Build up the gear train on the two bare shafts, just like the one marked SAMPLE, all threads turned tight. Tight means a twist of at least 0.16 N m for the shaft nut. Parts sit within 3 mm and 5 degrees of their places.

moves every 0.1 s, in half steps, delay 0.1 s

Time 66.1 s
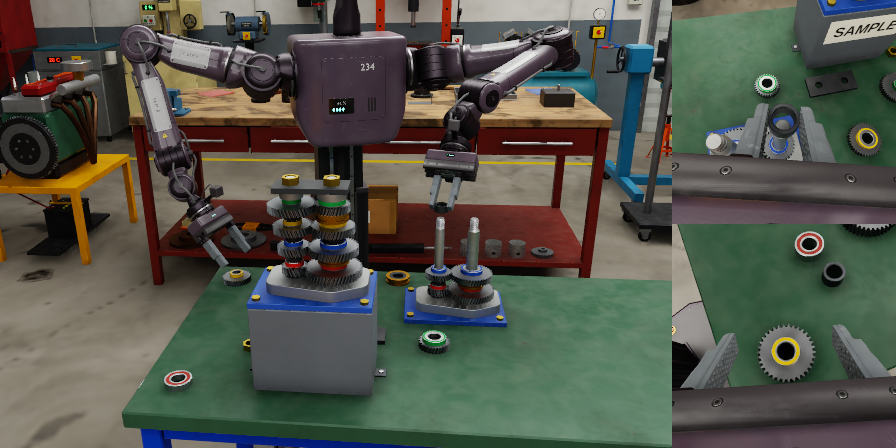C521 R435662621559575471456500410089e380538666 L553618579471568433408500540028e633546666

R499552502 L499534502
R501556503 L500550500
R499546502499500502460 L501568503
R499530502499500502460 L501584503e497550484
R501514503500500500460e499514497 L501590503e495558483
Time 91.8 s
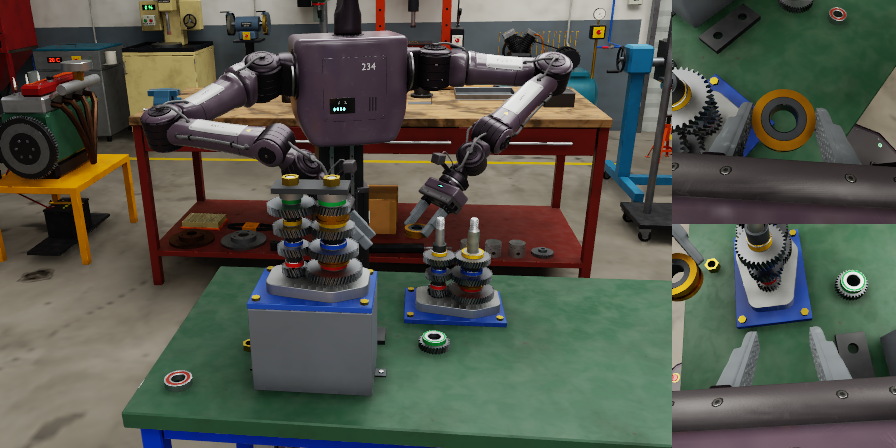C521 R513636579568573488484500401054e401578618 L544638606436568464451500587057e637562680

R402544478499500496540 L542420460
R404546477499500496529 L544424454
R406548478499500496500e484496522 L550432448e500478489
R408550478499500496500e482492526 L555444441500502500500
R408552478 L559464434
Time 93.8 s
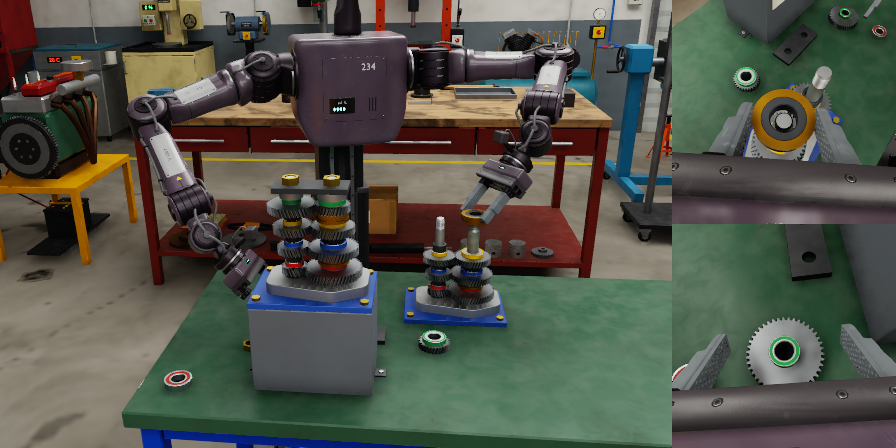C521 R467669567572568488484500401105e389578634 L570623577436568466453500588057e636556673

R499538502500500500460 L499546504
R499520504500500500460 L499550504
R501506503500500500460 L501550503
R499500502 L501538503
L501524503
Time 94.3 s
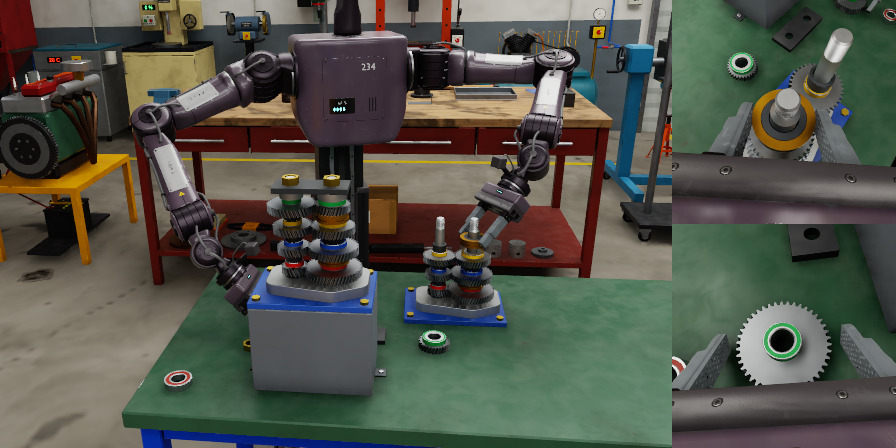C521 R467675567572568488484500401098e391581632 L570637577435568466453500588057e635559670

R499498502498500499460 L501514503
R499498502498500499460 L499508502500500500513
R500498500500500500490
R500498500500500500490
R499498502498500499490
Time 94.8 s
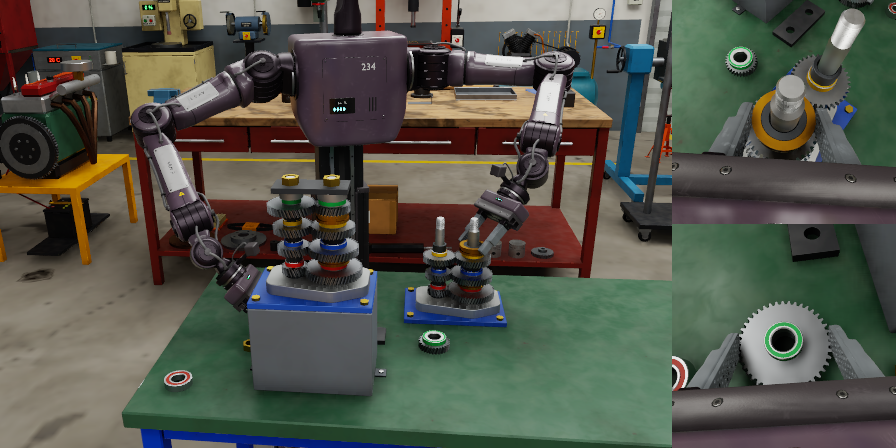C521 R467675567572568488484500401082e391581632 L570639577436568466453500588057e635560669

hold
hold
R509486503 L512492508501494498500
R524462504 L533480520501486496500
R545434505 L554476527505474491500
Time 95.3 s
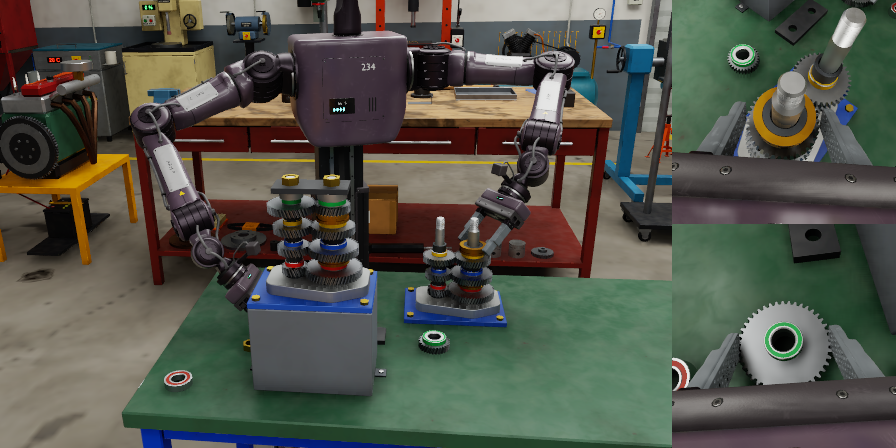C521 R469672568572568488484500401082e390580633 L573637579438570463449500586070e636560674

R561414509 L573484528508462488500
R570410512 L583502517512454485511
R573410509 L587524499515450486500
R577414510 L581536488515456488500e501496492
R578416508 L567536485512466491500e500496481
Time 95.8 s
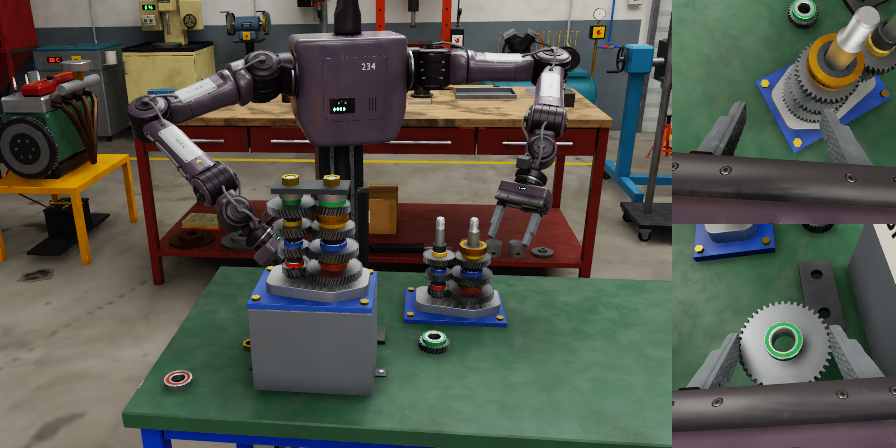C521 R488649570572568488484499401082e389575631 L595640581465581452419500558070e638559683

R577418510 L544524488506478494500
R580420513e527498461 L520510498
R582420514e533496454 L503500503
R584424515
R586430513
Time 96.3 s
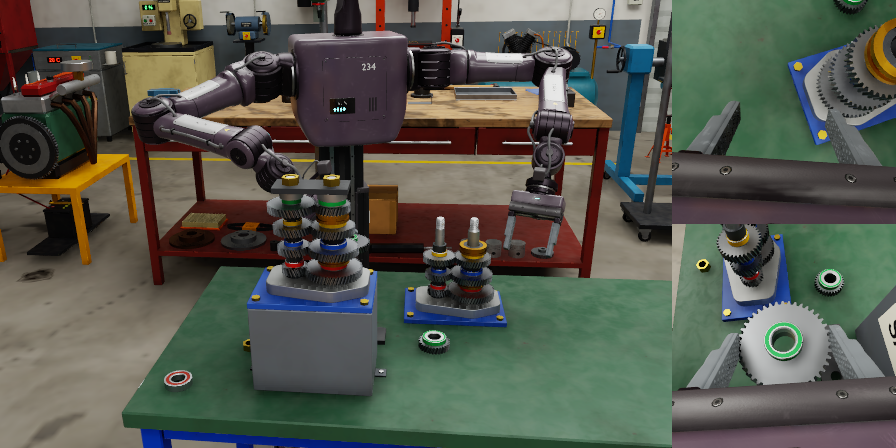C521 R510629573572568488484500401082e397575621 L601644579472583451413500550081e638559682

R591434513
R593442514
R598450516
R602462519
R605476522
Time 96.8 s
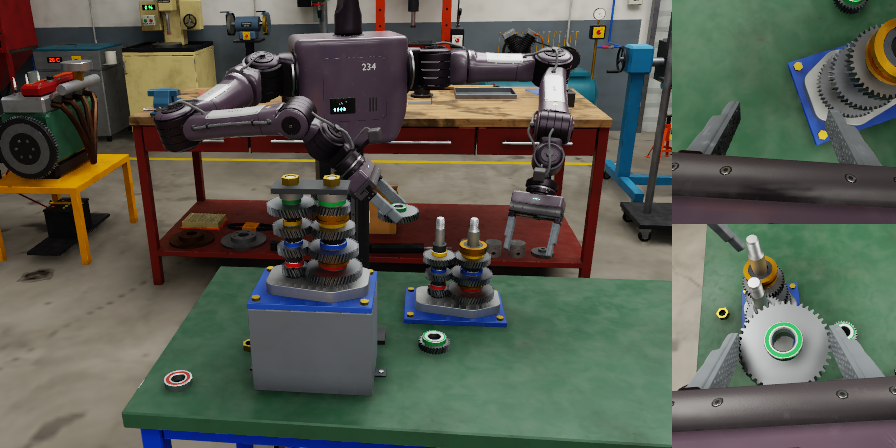C521 R538615576572568488484500401082e416576605 L601644579472583451413500550081e638559682

R594492522
R574504520
R544506513
R515502505
hold
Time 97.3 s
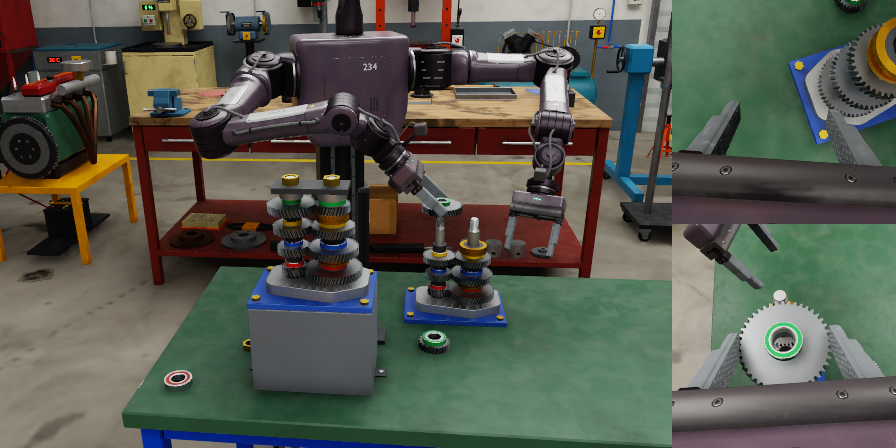C521 R556616580572568488484500401082e432578599 L602644579472583451413500550081e638558682

hold
hold
hold
R497508503
R494520504
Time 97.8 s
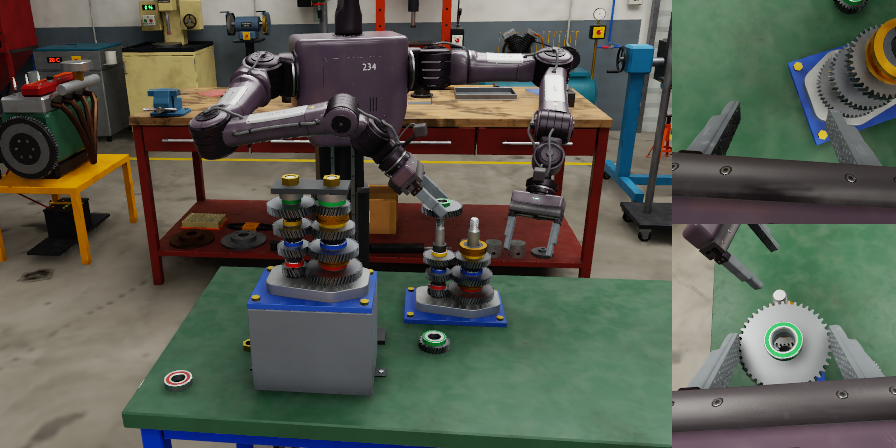C521 R556617580572568488484500401082e432578599 L601644579472583451413500550081e638558682

R492526504
R495530502
R497540501
R497548503
R497546503
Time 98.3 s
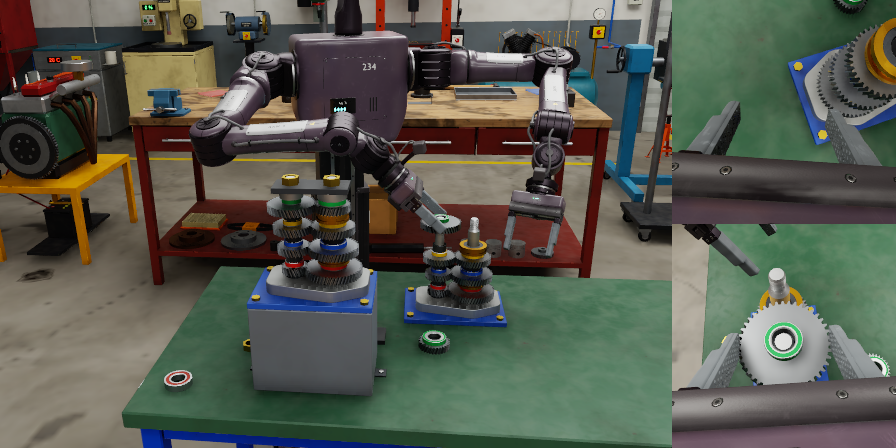C521 R555628580572568488484500401082e431583601 L601644579472583451413500550081e638559682

R497536501
R499524504
R499514502500502500513
hold
R497500503500500500500
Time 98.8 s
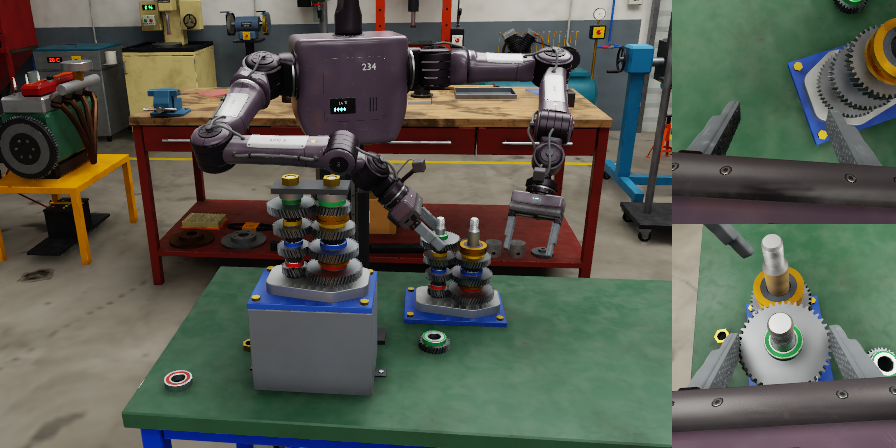C521 R555635580572568488483500401082e431586603 L601644579472583451413500550081e638558682

hold
L497498501
hold
R491498501 L495496496
R468488506 L488492474500504500500
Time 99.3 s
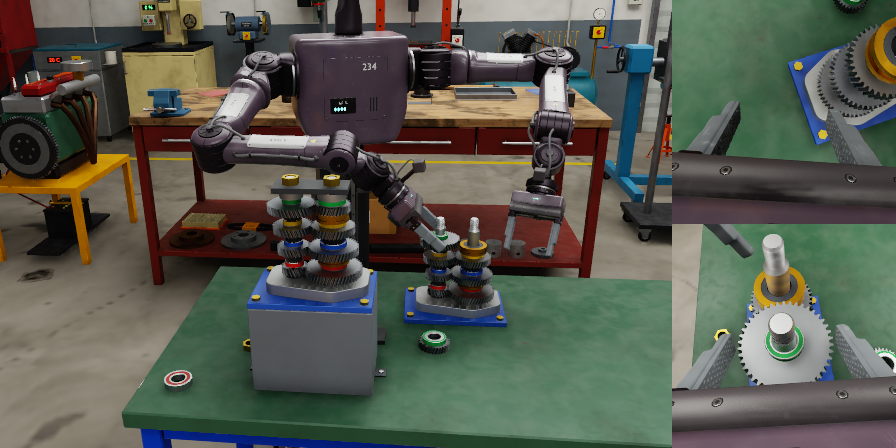C521 R555635580572568488484500401095e430586603 L601644579472583451413500550081e638558681

R440476508500502500500 L477490445500510500500
R410470509501506498500 L460488420500516500500
R389472510501508498500e403468540 L446492407500518500500
R379480506500508500500e401466552 L433502407500522500500
R379488502500510500500e405472566 L424514414500526500500
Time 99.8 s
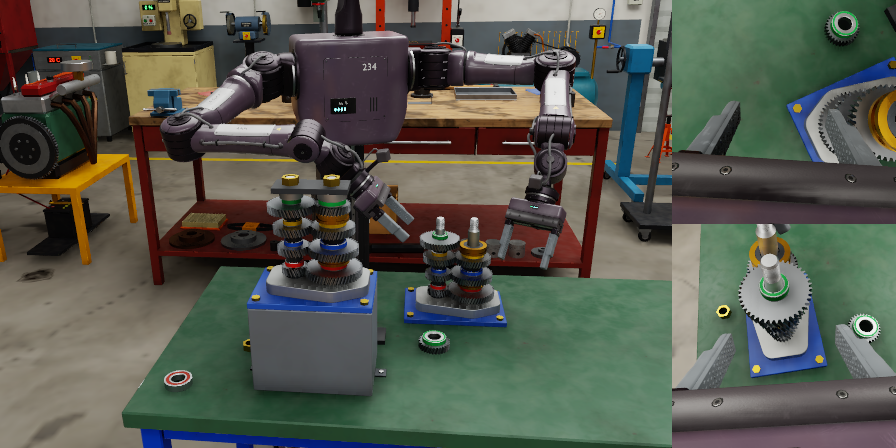C521 R530629582571568484478500402095e407580612 L590643557464583457422499563081e631558657

R381502496500514500500e413468573 L420526425498534499500
R381514488500516500500 L415534434498542499500
R382522480500520500500 L407538444498544499500
R384528474500522500500 L401538457499542497500
R387532466500522500500 L395542478499534497500
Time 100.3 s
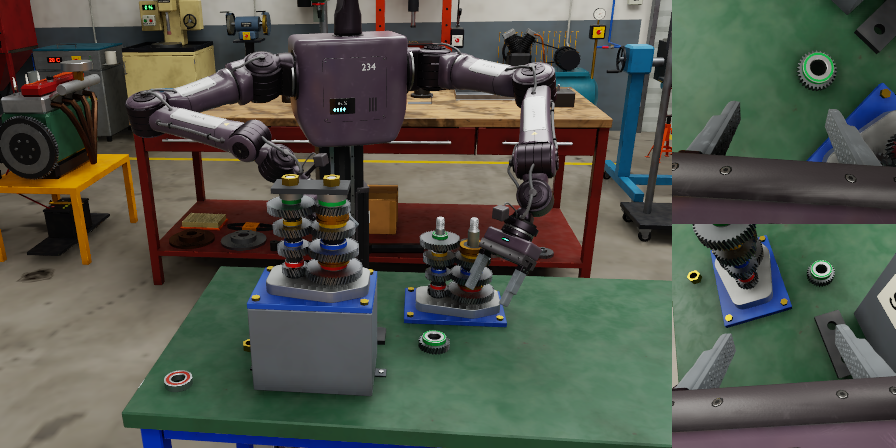C521 R497633577568568472462500408095e386570635 L565652539451583473451500587081e608563629

R389532459500522500500 L398544496498526499500
R394530452500522500500 L414542508499518502500
R398528447500524500479 L437532510500512500500
R400528439500524500500 L468518508
R403528432500522500500
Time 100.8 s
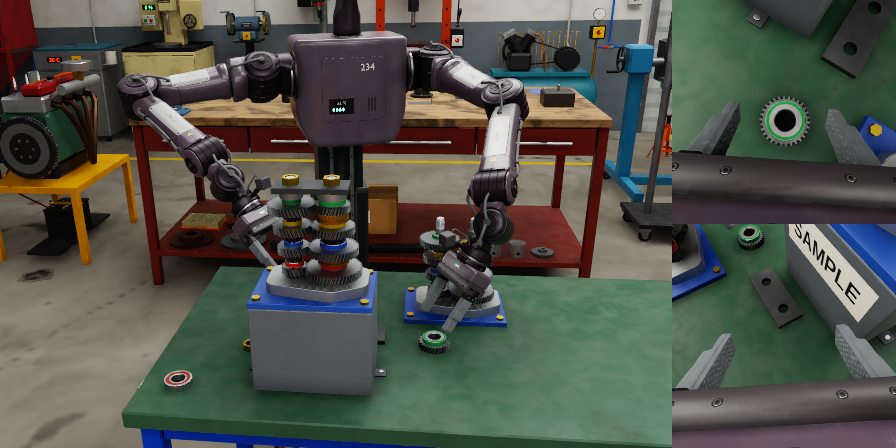C521 R467642562560568458442500418095e381564646 L544662539448583481466500594081e594569622

R410526426499520502500 L501498503499500502500
R415528421499518502500
R419530416500518500500
R422532413500518500500
R428532411499516502500
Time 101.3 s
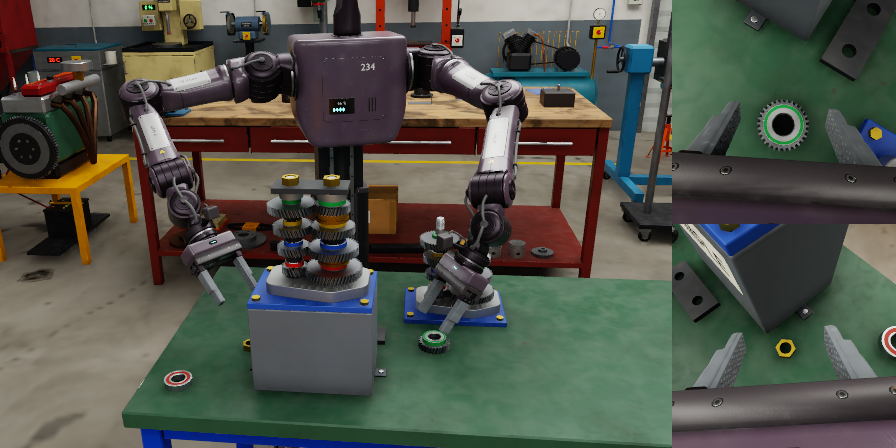C521 R443651539552568448429501429074e384569640 L544662539447583481466500594081e594570622

R433532408497516501500e534536446
R435534407497516501500e542536434
R438534410499514502500
R446526424499512502500
R461518442500510500500
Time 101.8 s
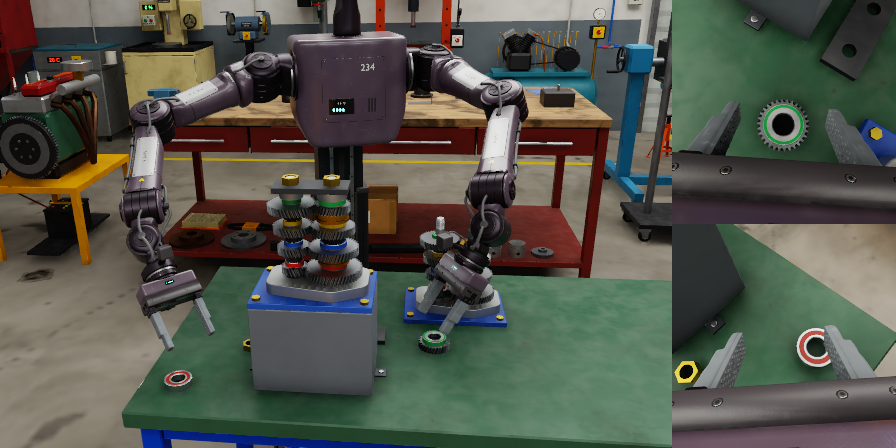C521 R426660514545568442421500439074e394578625 L544662539447583481466500594081e594570622

R479508469
hold
hold
hold
hold
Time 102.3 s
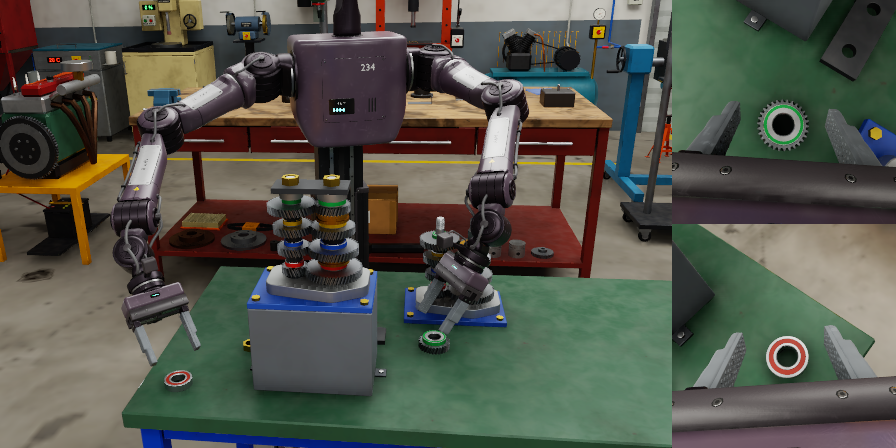C521 R423661510543568441419500441074e398580622 L544662539447583481466500594081e594569622

hold
R505498504 L502500505
hold
hold
R503496503
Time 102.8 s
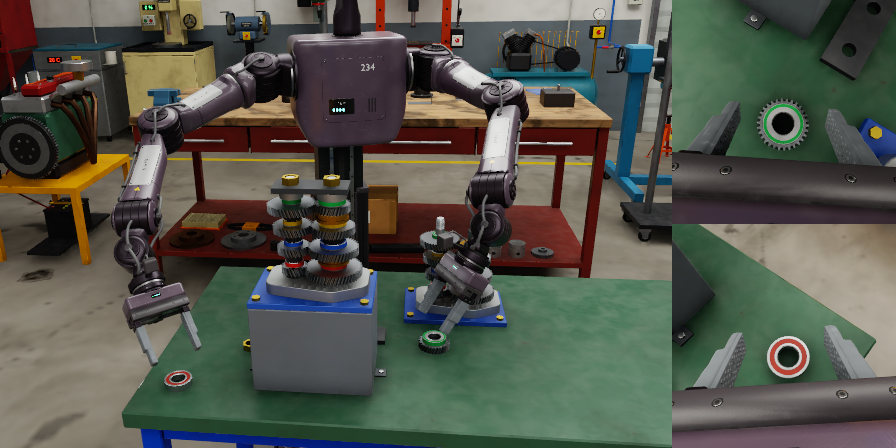C521 R423661510543568441419500441074e398580622 L544662539447583481466500594081e595569622

hold
hold
L501526504
L500552506
L500556506
L501542503498500499460
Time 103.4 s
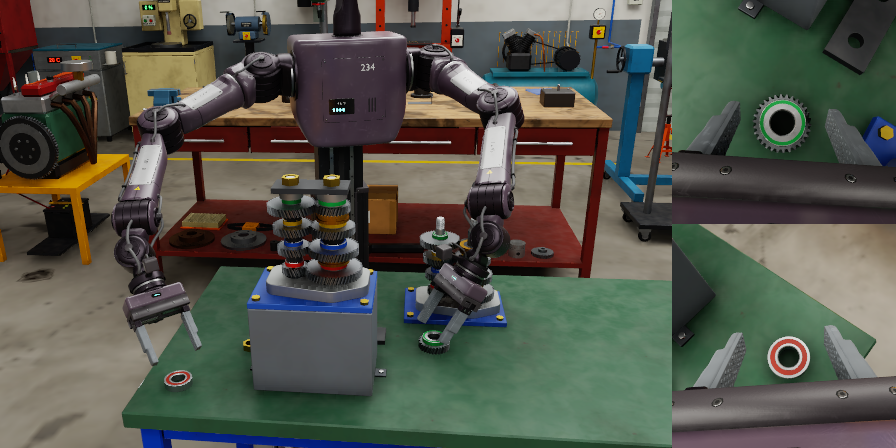C521 R423661510543568441419500441074e398580622 L544671539447583481466500594081e591575622

L502526505498500499460
L501512504500500500460
hold
L501500504500500500460
L501498504500500500460
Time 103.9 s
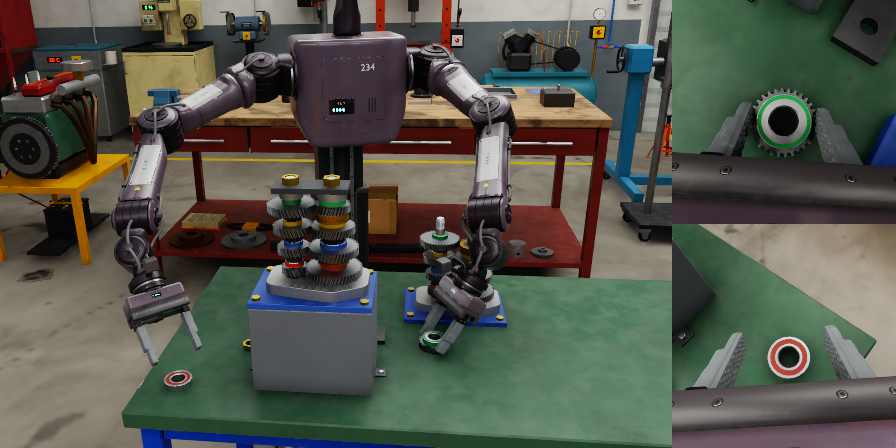C521 R423661510543568441419500441074e398580622 L544675539447583481466500594058e588578621

L501498504500500500490
L501498504500500500490
L502494505500500500490
L502470505
L502440505
L507410509
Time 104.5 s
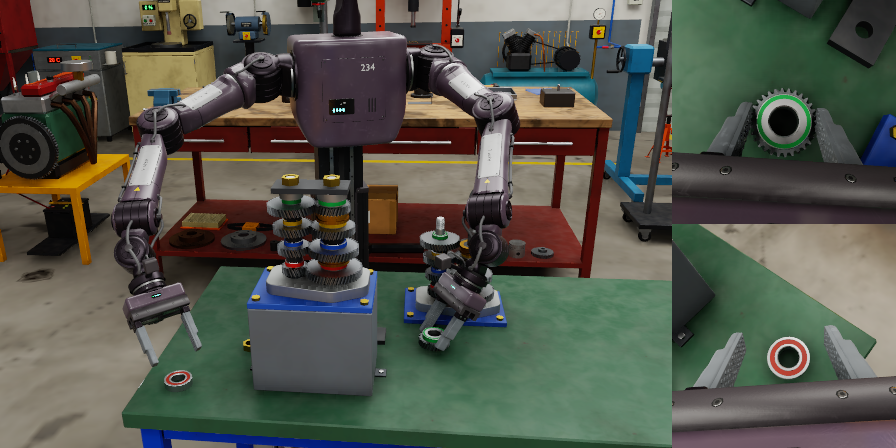C521 R423662510543568441419500441074e398580622 L544670539448583481466500594058e592574622

L511394517
L515388522
L518390528
L522394533
L525398538
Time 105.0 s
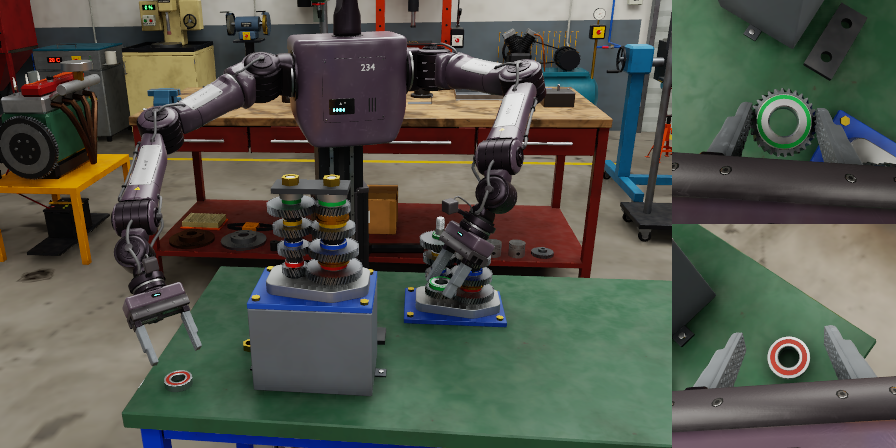C521 R423661510543568441419500441074e398580622 L548641545448583481466500594058e608556629

L532404547
L538408554
L543418564
L548432574e549466566
L554452583
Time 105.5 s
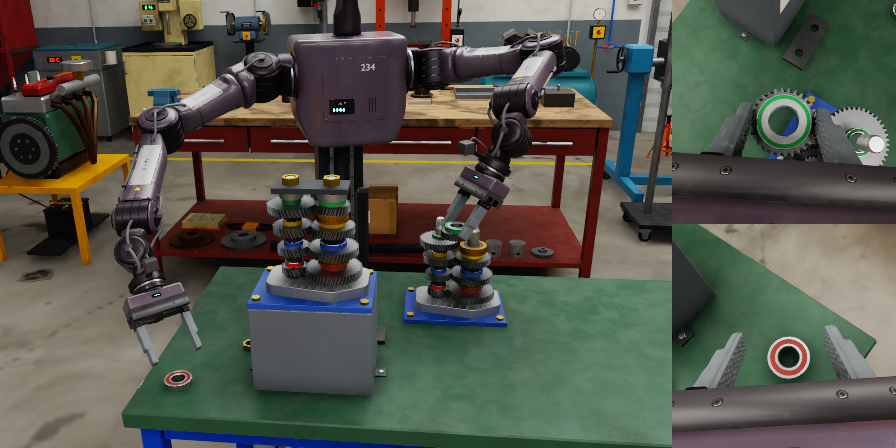C521 R423661510543568441419500441074e398580622 L559619561448583481466501594058e622544646

L557470586
L550494575
L537508558
L520508533
L507502511
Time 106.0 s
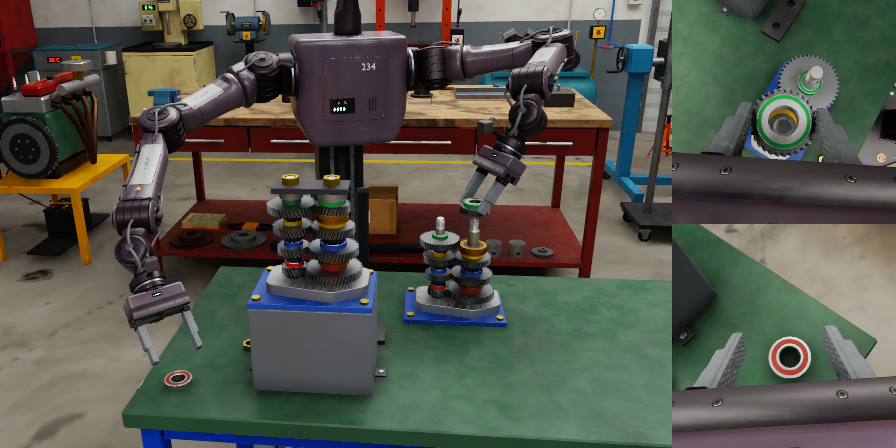C521 R423661510543568441419500441074e398580621 L570617578447583481466500594058e632545662

hold
hold
R497526503 L499506502
R497552503 L499518502
R499556502 L499528502
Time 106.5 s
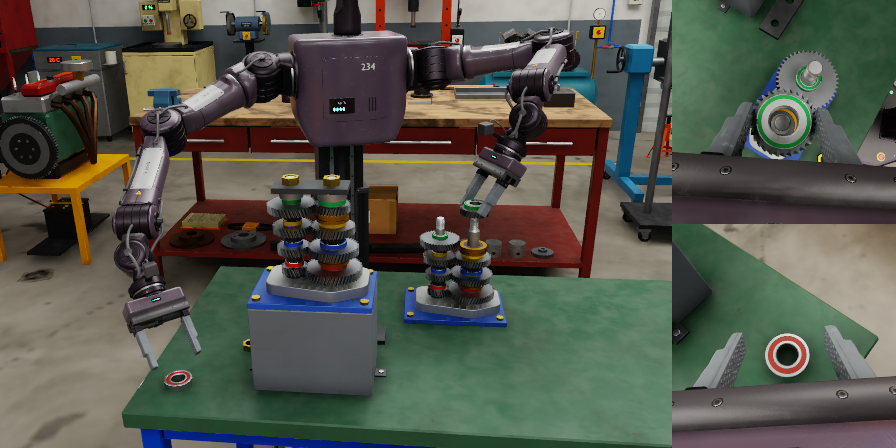C521 R423668510544568441419501441074e401583620 L569619578447583481466500594058e632546662

R499544502499500502460 L501532503
R501526504499500502460 L501542503
R501512504500500500460 L501550503
R501502504498500499460 L502546505
R501498504500500500460 L501538503
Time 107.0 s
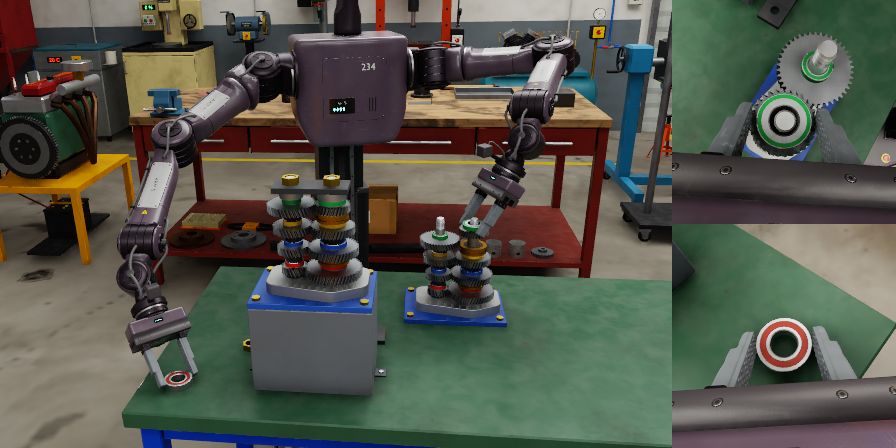C521 R423675510544568441419500441051e405587618 L570631577447583481466500594058e631550660

R499498504500502500490 L501526503
R501498503500502500490 L499514502498500499513
R501498503500500500490 L499504502
L501502503500500500500
hold
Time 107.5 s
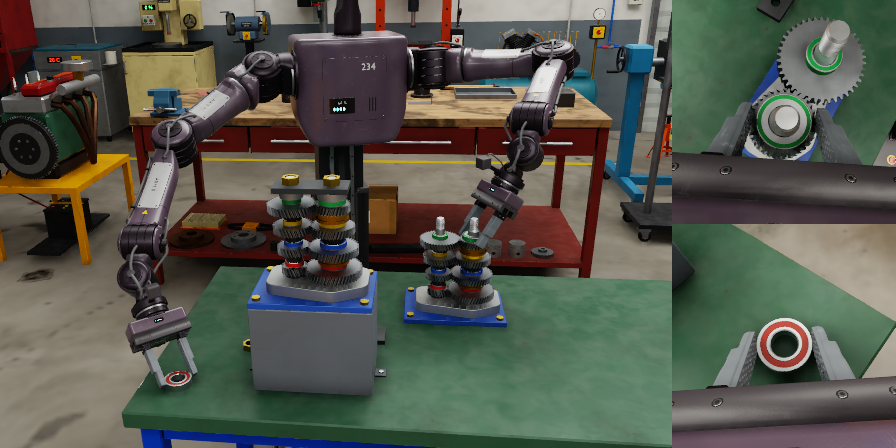C521 R423675510543568441419500441051e405587618 L570635577447583481466501594058e631552659

hold
hold
R502496507500498500500 L499494504
R510488531500488500500 L492472504
R520476558500478500500 L483448505499498502500e501478504
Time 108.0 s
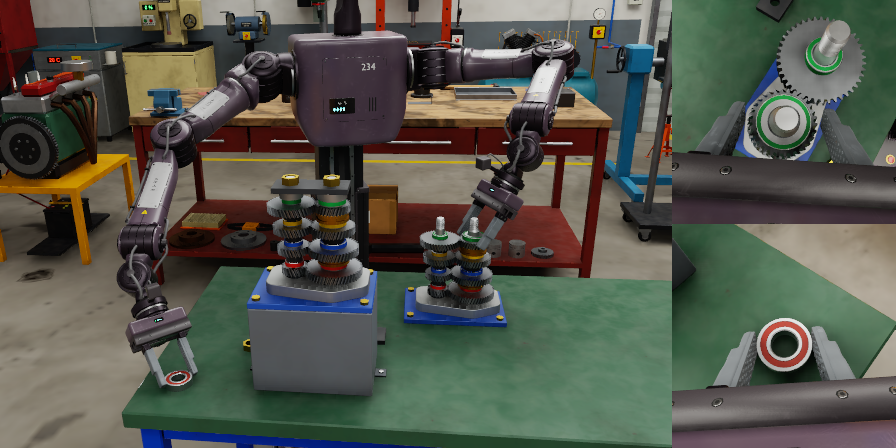C521 R424674513545568443421500438051e403586619 L569634577447583481466500594071e631551659

R534466584500470500500 L461432509499496504500
R551462603500466500500 L440428515499494504500
R563460605498468499500 L422442521499492504500
R571460599500470500500 L412460528498492506500
R580460592501470498500 L409480536498492506500
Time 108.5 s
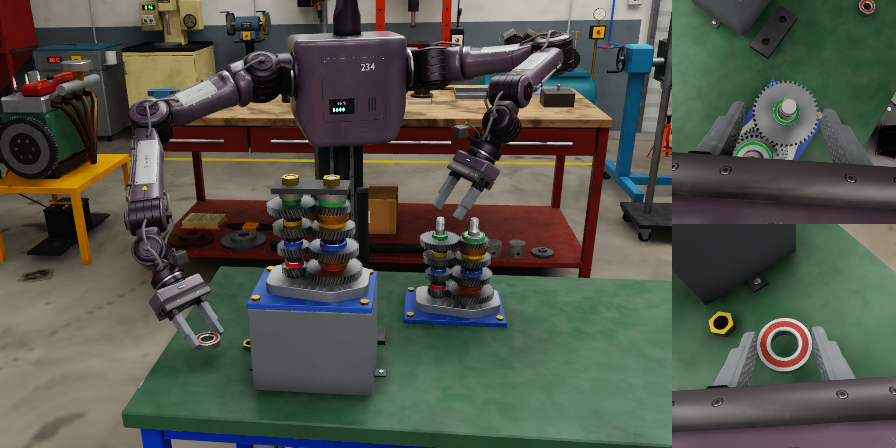C521 R437665538559569457442499419051e388575633 L551618582446581476461500592071e631547660

R585456583501470498500 L412500545498492506500
R589454578500472500500 L414518550497492508500
R596450572500474500500 L419528554495492507500e488512474
R598448564500476500500 L427540557496492505500
R598448558500476500500 L430550554498494506500
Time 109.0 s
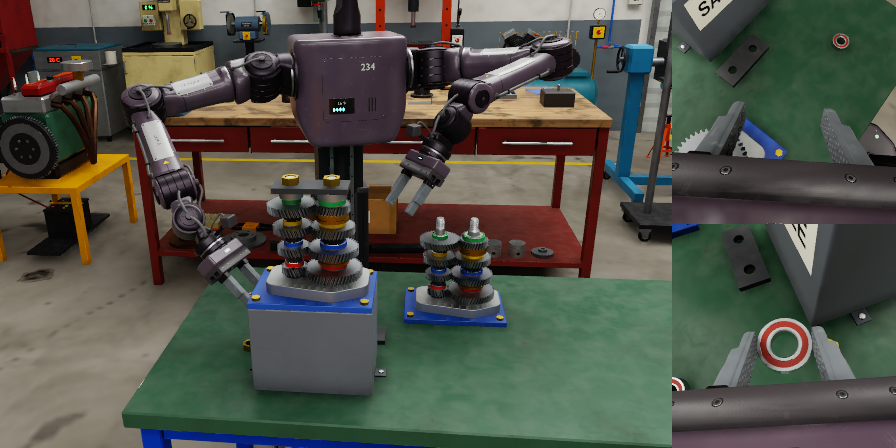C521 R462653558568569473464500407051e384569638 L528623595444577470453501588071e629550654

R600448552501478498500 L433558551498494506500
R603446545501478498500 L435560545496492505493
R603444538500480500500 L435564541496492505500
R603442532500482500500 L432566536496494505500
R605442526498482499500 L427564525496494505500e443560444
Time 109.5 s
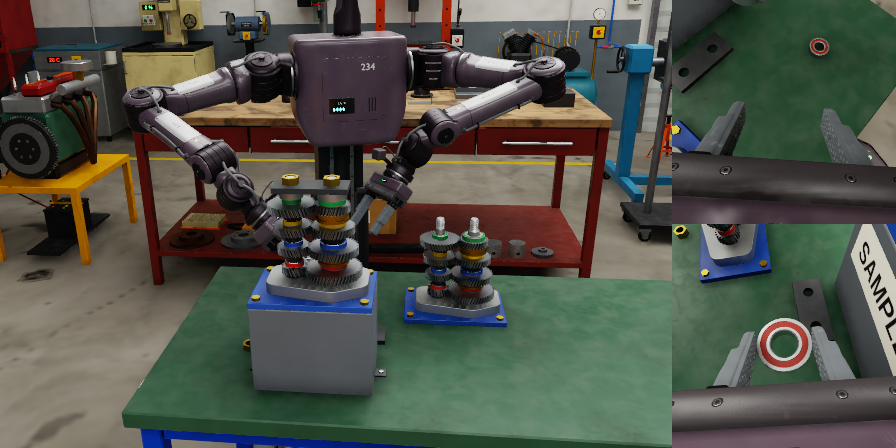C521 R490639570572568487483500402051e388571631 L508641606443574465448500585064e620564641

R605442522498482499500 L423562513496494505500e433558443
R605444516501484498500e554506432 L420556499499494504500
R608444513501486498500 L415548487497494503500
R607446510500486500500 L411540477497494503500
R607450508500488500500 L409532470497494503500
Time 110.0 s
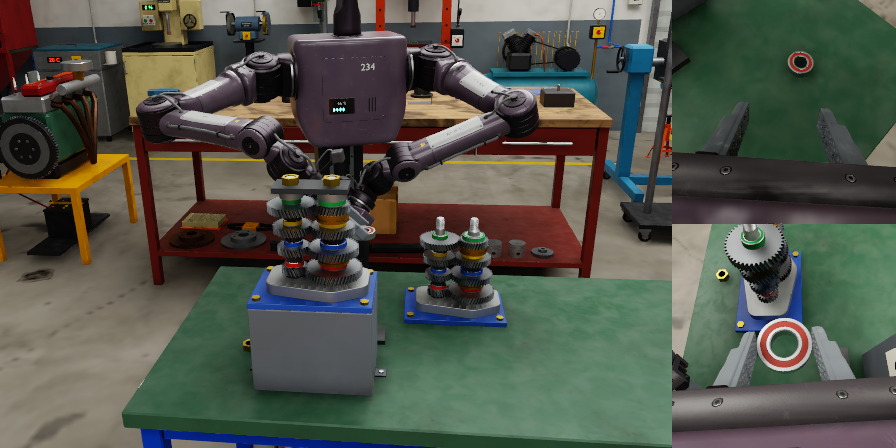C521 R519624574573568499498500400051e404573613 L485656605442571460443500582064e598579627

R611452505498488499500 L410524462497496503500
R612458506498488499500 L414520461497496503500
R616468507500490500500 L427516466497496503500
R617480511500492500500 L445512474497496503500
R617490516498494499500 L472506484
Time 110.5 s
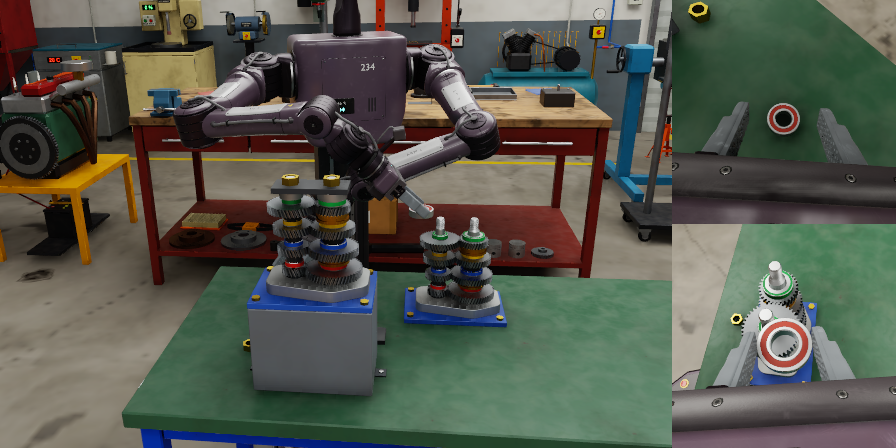C521 R550615575573568507509500400051e430572598 L463662595442568455439500579064e577588622

R614498519498494499500
R597506519
R575510516500498500500
R539506510
hold
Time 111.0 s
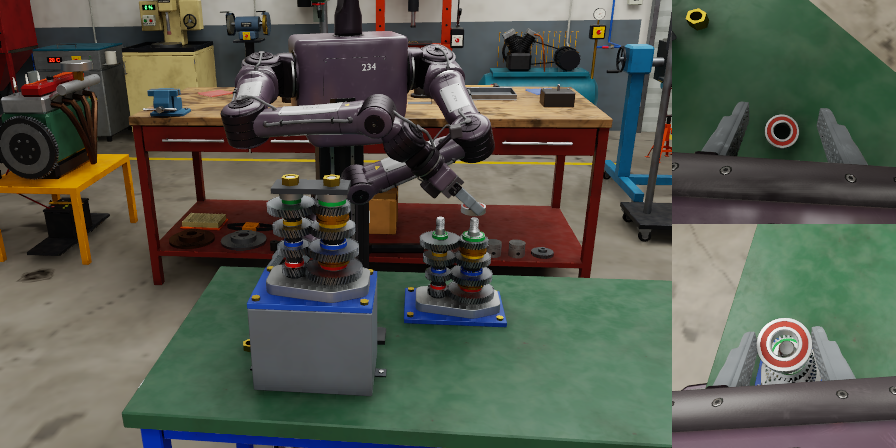C521 R574616579572568509512500401051e452571595 L463662595442568455439500579064e576588622

hold
hold
hold
hold
R499498502
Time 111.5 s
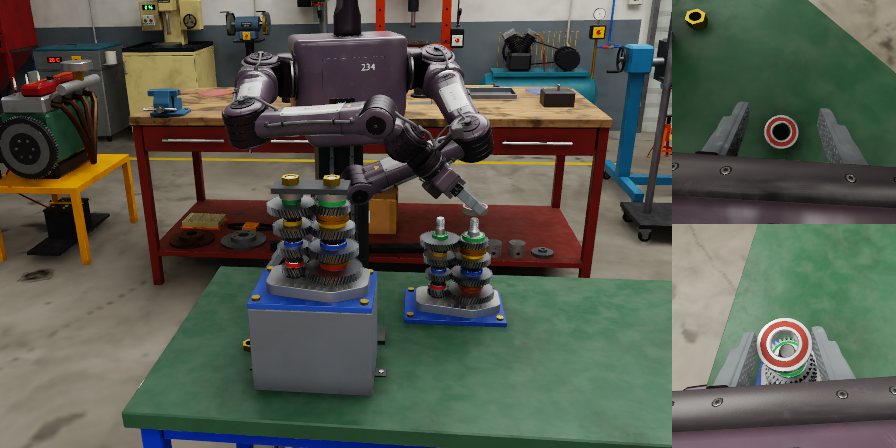C521 R573616579573568509512500401051e451571595 L462662595442568455439500579064e576588622

hold
hold
hold
L499526504
R499500502 L497554503
R497508501 L497556501
